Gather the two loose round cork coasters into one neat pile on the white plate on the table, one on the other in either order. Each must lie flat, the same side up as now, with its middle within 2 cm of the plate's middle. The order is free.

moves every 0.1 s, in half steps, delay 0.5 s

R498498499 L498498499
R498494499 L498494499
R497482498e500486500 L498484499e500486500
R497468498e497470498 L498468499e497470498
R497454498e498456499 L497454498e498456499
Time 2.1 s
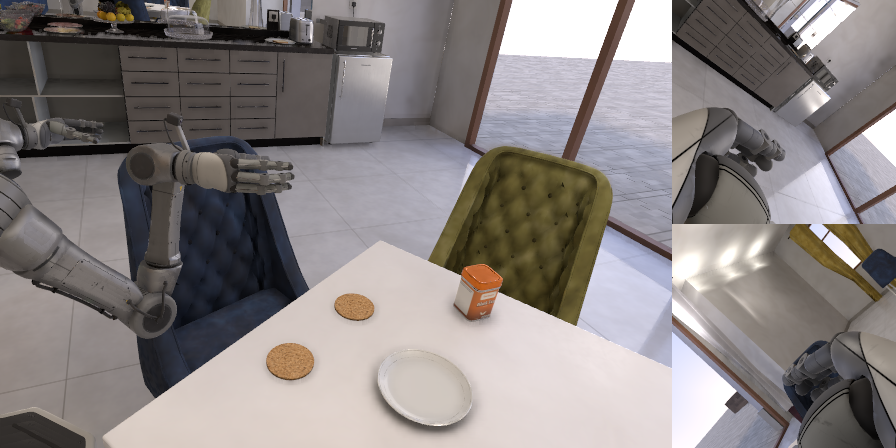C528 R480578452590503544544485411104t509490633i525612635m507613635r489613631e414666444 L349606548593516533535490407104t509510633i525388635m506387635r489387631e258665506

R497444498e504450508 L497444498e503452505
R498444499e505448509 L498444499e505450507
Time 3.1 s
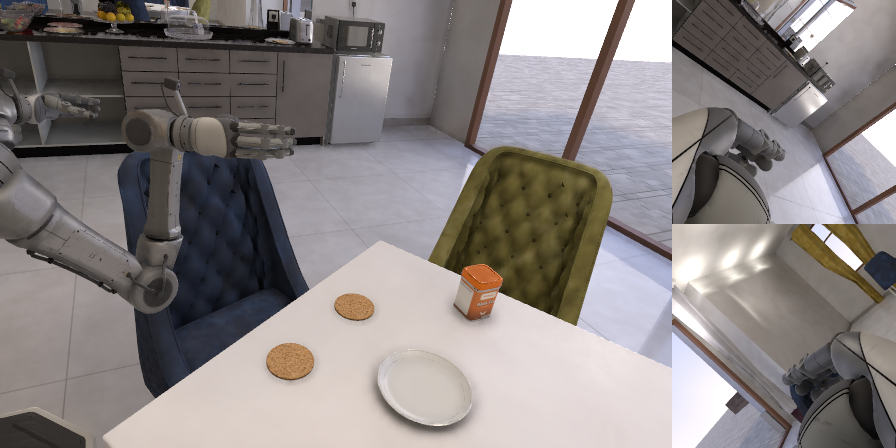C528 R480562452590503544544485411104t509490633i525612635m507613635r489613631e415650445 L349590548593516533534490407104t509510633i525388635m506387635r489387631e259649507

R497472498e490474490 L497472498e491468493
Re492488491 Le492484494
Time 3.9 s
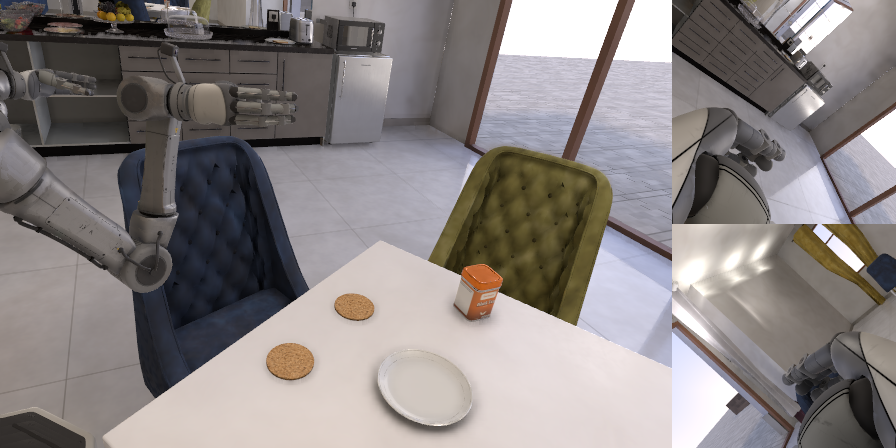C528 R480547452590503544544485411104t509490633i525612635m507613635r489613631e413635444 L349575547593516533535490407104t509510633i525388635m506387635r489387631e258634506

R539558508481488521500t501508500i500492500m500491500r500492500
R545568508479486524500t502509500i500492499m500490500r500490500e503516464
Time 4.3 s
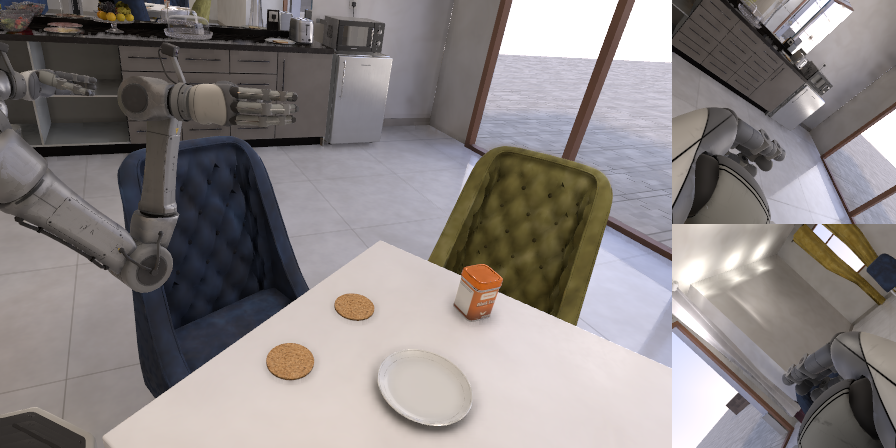C528 R480547452590503544544485411104t509490633i525612635m507613635r489613631e414635444 L349575548593516533535489407104t509510633i525388635m506387635r489387631e258634506

R545576510477484525500t502510500i500493500m500490500r500490500e506508467
R543576511476484527500t502510500i500490500m500490500r500490500e509506469
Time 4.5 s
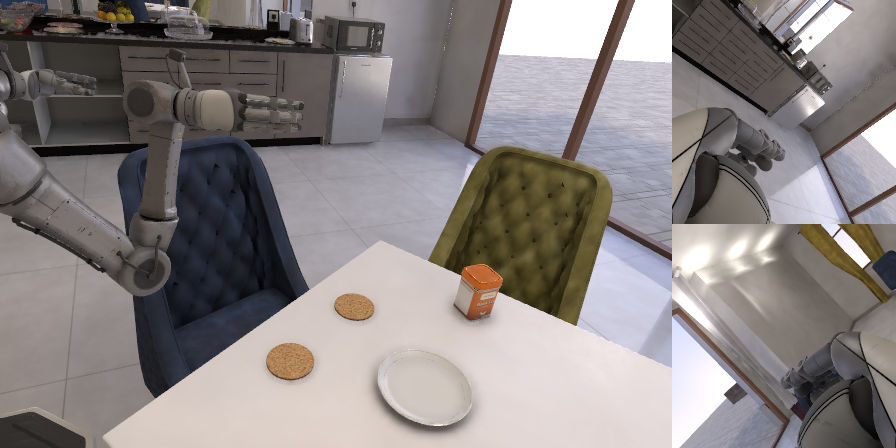C528 R483551453588509546547484413100t509493634i525608636m507610635r489611631e413636442 L349575547593516533535489407104t509510633i525388635m506387635r489387631e258634506

R541576509476484527500t502510500i500489500m500489500r500490500e511502470
R542576508476484527500t502510500i500489500m500489500r500489500e514502473
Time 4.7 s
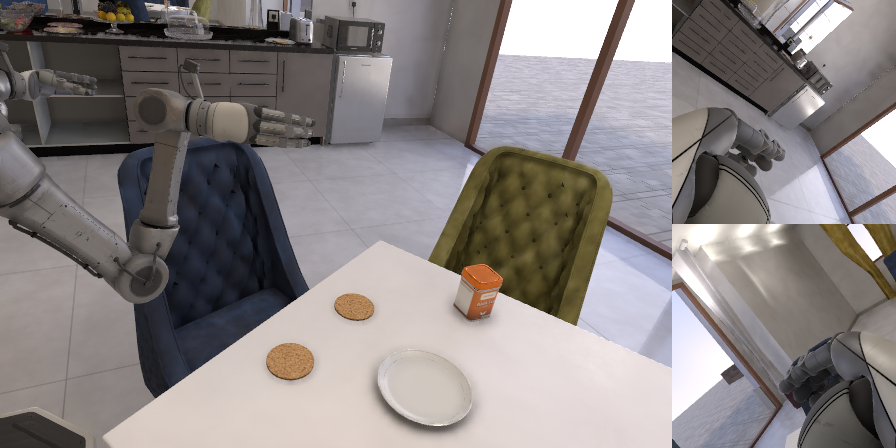C528 R488558454585519549552482417087t510499634i525602636m506603635r489604631e413638439 L349575548593516533535489407104t509510633i525388635m506387635r489387631e258634506

R542576508477484525500t502510500i500490500m500489500r500489500e515500474
R541578509477484525500t501509500i500490500m500495500r500495500e517498475
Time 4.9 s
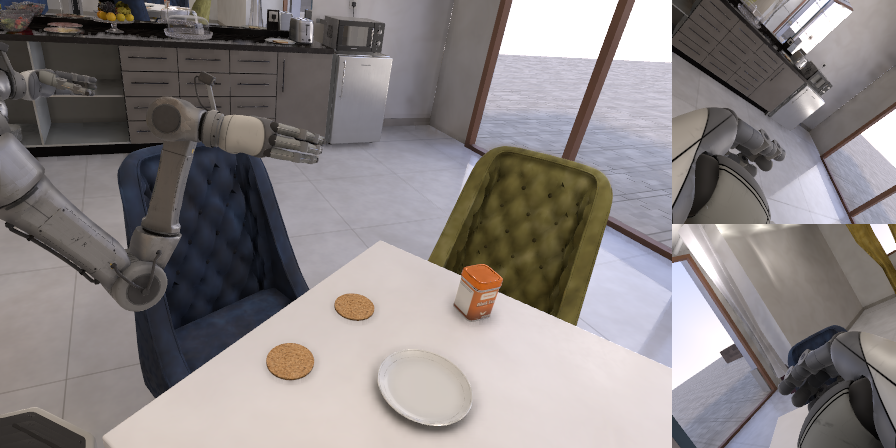C528 R494569456578533552560480423073t511507634i525598635m506595635r489595631e414639434 L349575547593516533535490407104t509510633i525388635m506387635r489387631e258634506

R538578510477484525500t500502500i500495500m500495500r500496500e519496476
R538580510476484527500t500502500i500495500e519494479
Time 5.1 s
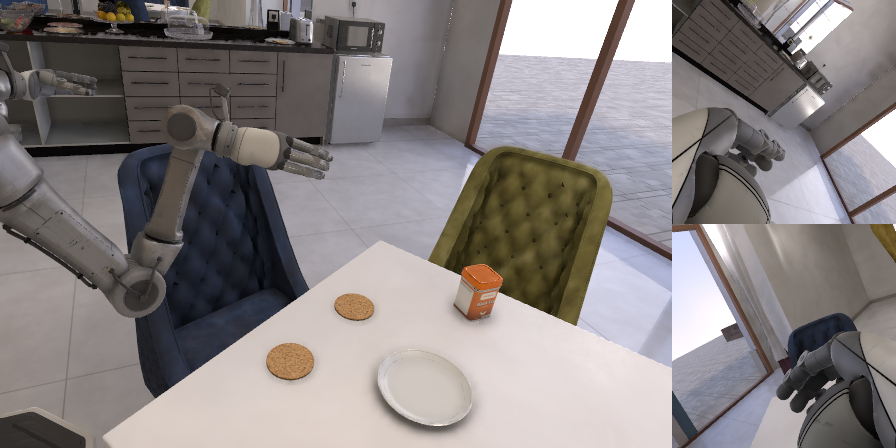C528 R498578457572545553566480428060t512513634i525591635m506588635r489588631e415640431 L349575548593516533535490407104t509510633i525388635m506387635r489387631e258634506

R537580509476484527500t500502500i500498500m500498500r500498500e522492482
R537578509477484525500t501516496i499491498m500496498e522490485
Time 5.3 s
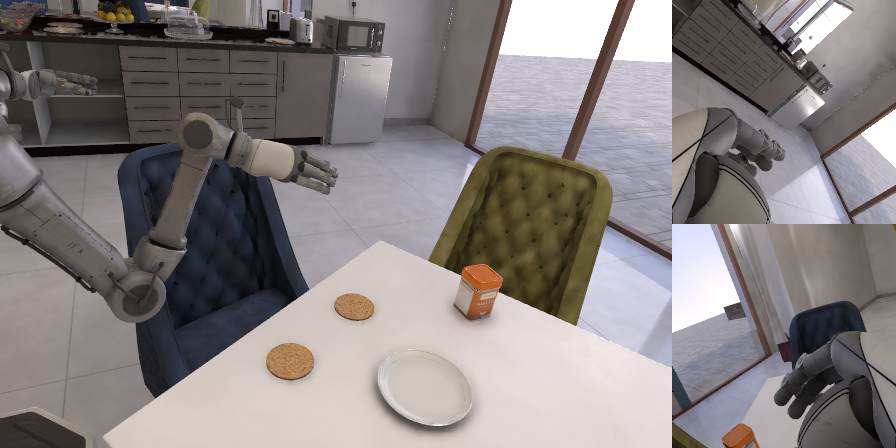C528 R503586458564556553572480434046t514520634i525584635m506581635r489581631e416641428 L349575548593516533535490407104t509510633i525388635m506387635r489387631e258634506

R537580509477484525500t500501500i500499500m501500500e524488486
R535580510477484525500t500504500i500497500m500498500
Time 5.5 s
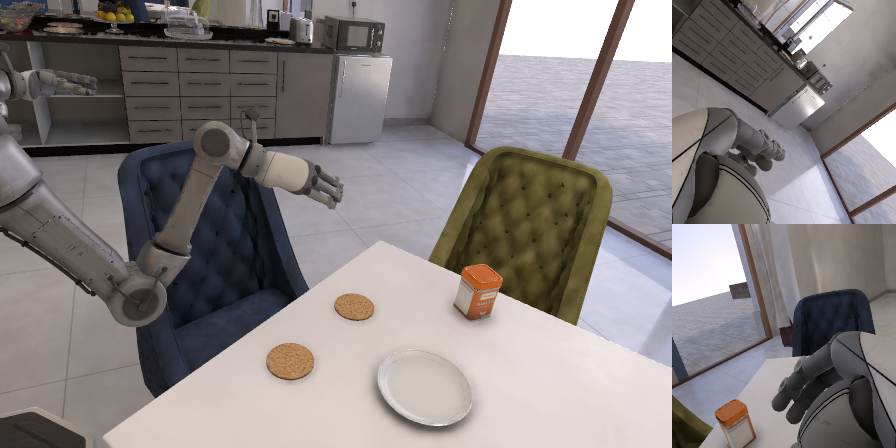C528 R506593459558563552576482438038t514524634i525579635m506577635r489577631e417641425 L349575548593516533535490407104t509510633i525388635m506387635r489387631e258634506

R534582509477484525500t499493502i501504501m500502501
R534582509477484525500
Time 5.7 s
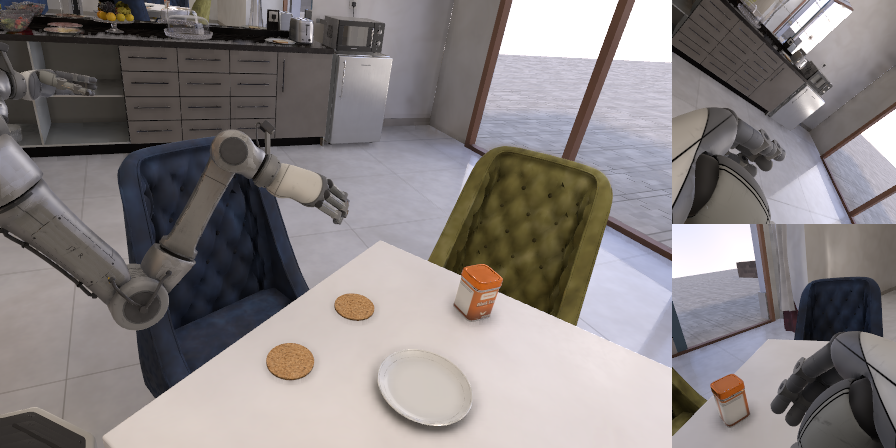C528 R510604461546574549582485445034t514525634i525575635m506575635r489576631e419640423 L349575548593516533535490407104t509510633i525388635m506387635r489387631e258634506

R533582510477484525500
R533582510476484524500
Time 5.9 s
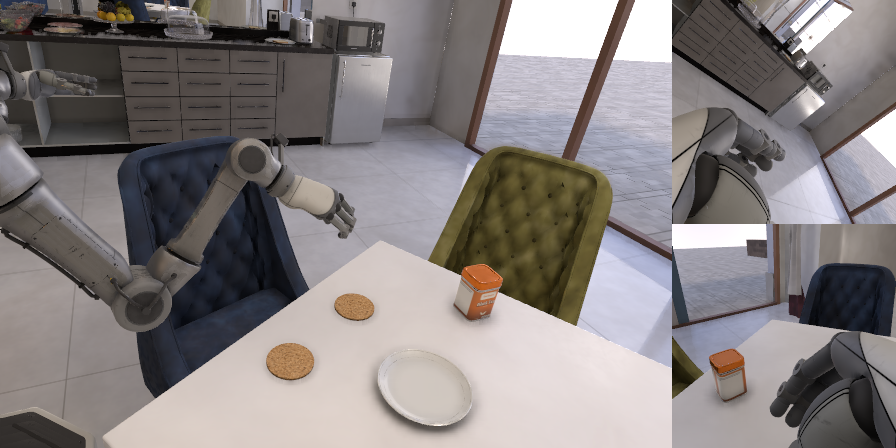C528 R513611461538580546586488450027t515530633i524573635m506573635r489575631e422639421 L349575547593516533535490407104t509510633i525388635m506387635r489387631e258634506

R531584509476484524500
R531584509479484524500
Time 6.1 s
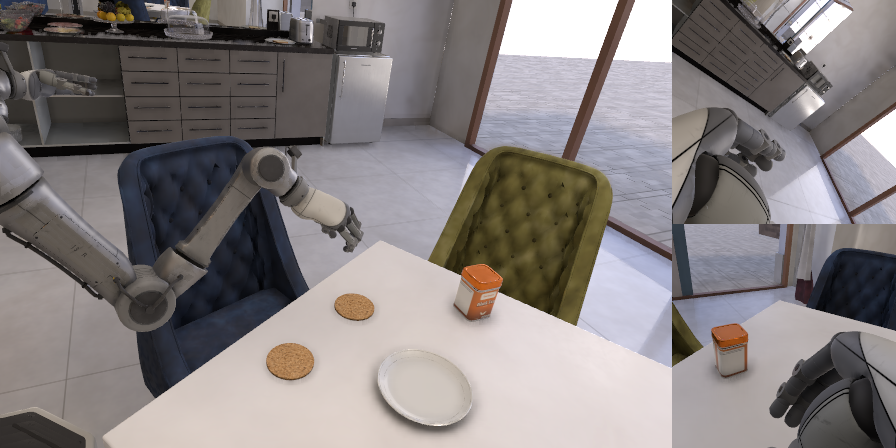C528 R518622462525588540590493457024t515531633i524571635m507573635r489575631e424638420 L349575547593516533535490407104t509510633i525388635m506387635r489387631e258634506

R530584511479484524500
R527582511479484524500
